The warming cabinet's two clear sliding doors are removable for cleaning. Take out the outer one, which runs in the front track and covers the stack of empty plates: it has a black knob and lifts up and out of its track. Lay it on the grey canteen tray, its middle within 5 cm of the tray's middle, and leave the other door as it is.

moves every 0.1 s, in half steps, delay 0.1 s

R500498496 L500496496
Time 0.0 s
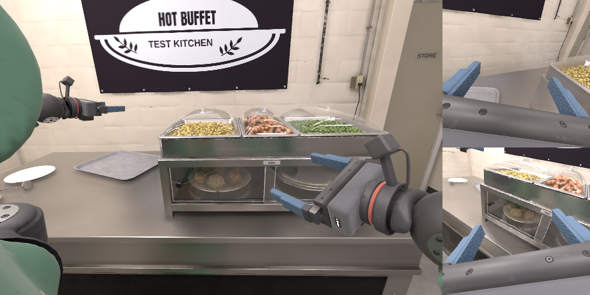C519 R536547340450510586579463550110e598645232 L398524452548509587587509451110e272553334

R507496488 L520488497497502496500
R517494473 L550476500497504489500
R530492457 L580468503492506485500e523506617
R540492444 L599464502490506481500e537508645
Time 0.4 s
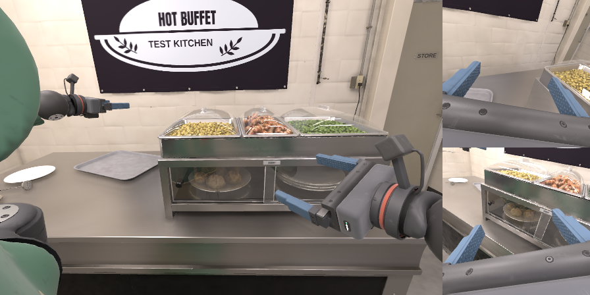C519 R539546336450511586579463550110e598645230 L405521452550509586586504449110e273553341

R547490435 L608462498485508481500e547504653
R549488427 L610464494483510482500e558500652
R551486423 L611464488480512482500e571502655
R550488425 L607466483478512486500e578508649
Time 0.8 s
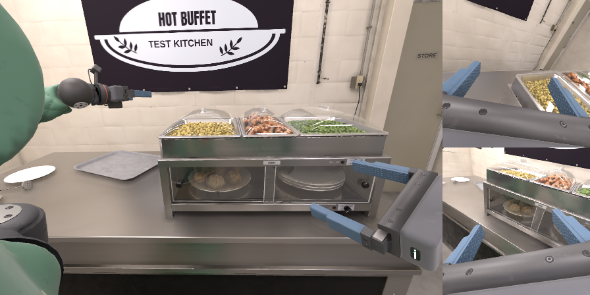C519 R549545323450511586579463550110e597646215 L428514452557512581582486444110e282553372

R548488428 L604470477477512488500e592512648
R544490435 L592474473477510492500e595516636
R542488439 L584474471478508495500
R539488441 L578474465480508496500
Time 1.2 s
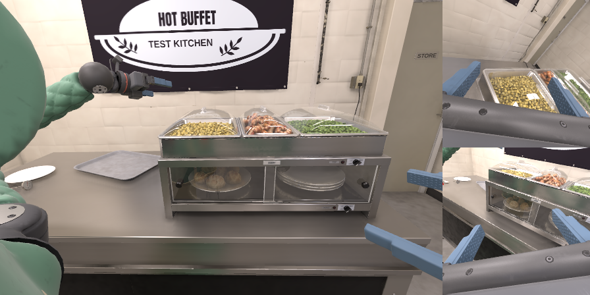C519 R559542308450510586579463550110e595647203 L449509448565521574576470442110e300556401

R537492445e488510480 L571476461480508498500
R537492445 L570476456481506501500
R540490444 L570476451483504502500
R540490442 L570476447482504504500e656506594
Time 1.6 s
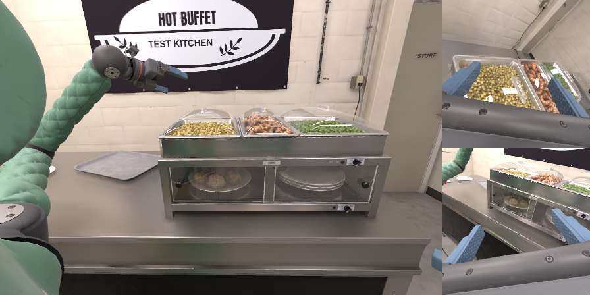C519 R568541297450511586579463550110e592648197 L465504440568531566573461444110e327562427

R542488436 L568476437481502506500e656484578
R544488433 L568476430484502509500e661474567
R544490433 L571480425484500512500e666460554
R543490437 L575484420486498513500
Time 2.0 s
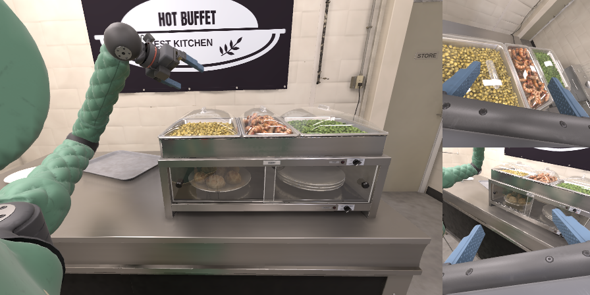C519 R577539283450510586579463550110e590649191 L480500427567543560574457448110e360560444

R538490443 L574488418490494515500
R531490451 L573492417493492517500
R525492463 L571500420495490518500e622420498
R514494474 L566506429498490517500e570402484
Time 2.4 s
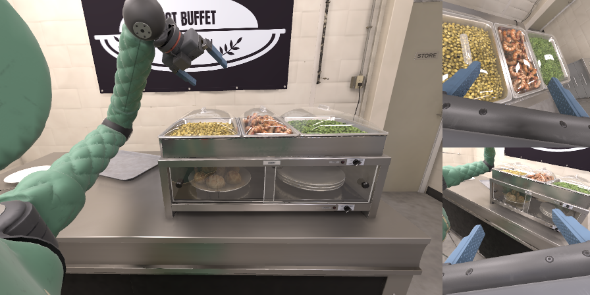C519 R585537272450510586579463550110e588648187 L496498409559555560581463454110e394546451

R508494481 L561510433501490514500e547390473
R501494489 L566518433505488516500e549384465
L572526439508486515500e557386458
L577532442508486515500e565390451
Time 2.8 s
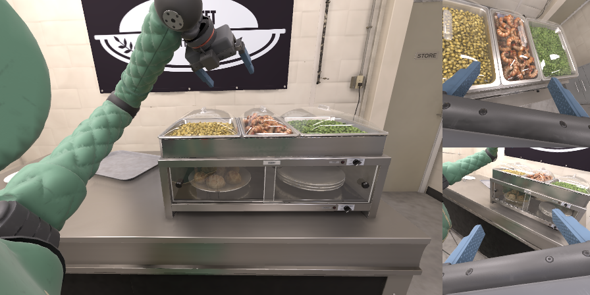C519 R588537269450510586579463550110e588648186 L511502395545560566589475462110e408522445

L580538445510484515500e576394444
R496498500 L579544452513484514500e583408440
L581550455514484512460e589412432
L578552461515486510460e581408421
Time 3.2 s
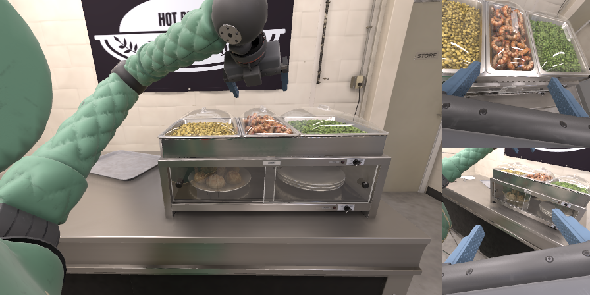C519 R588537269450510586579463550110e588648186 L529511383530558576595488472110e423498432

L578556465516486509460e581402405
R496496500 L577556471517486507475e585406394
L577560476517486507500e592414381
L577562480517486507500e598424371
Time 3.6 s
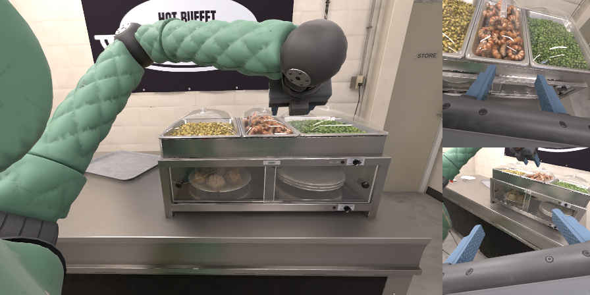C519 R588537269450510586579463550110e588648186 L547524377516549586598498483064e440477412

L578564483516486504500e603436360
L576564487516488504500e610458364
L574564490517488502500e620498397
L576570494517488502500e630536429
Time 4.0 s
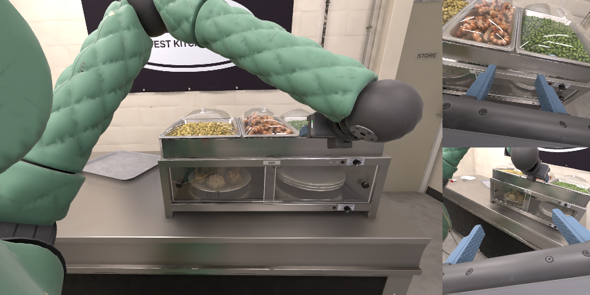C519 R588537269450510586579463550110e588648186 L564537373504537593600503494064e459462383

L577574496517488502500e632558446
L576574498517490502500e626566448
L574570497518490501500
L573570499518490501500
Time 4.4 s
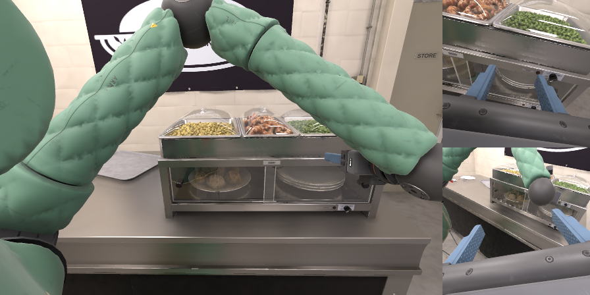C519 R588537269450511586579464550110e588647186 L581553373495524597600505504064e484470369

L572572502517490498500
L571572507517490498500
L572572510517492498500e598610471
L568570512517494498500
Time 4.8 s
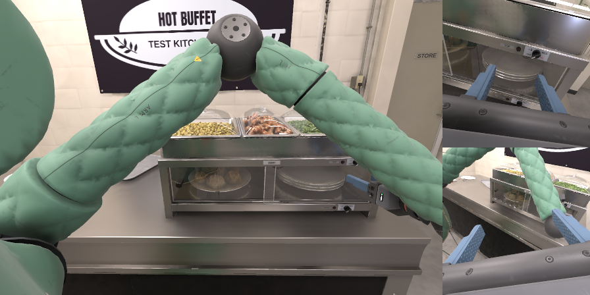C519 R588537269450510586579463550110e588647186 L598569374486511598599503513064e506487360

L562568516514494499500
L548552517512494500500
L533536515508498498500e544580494
L515516510505500498500e526554503
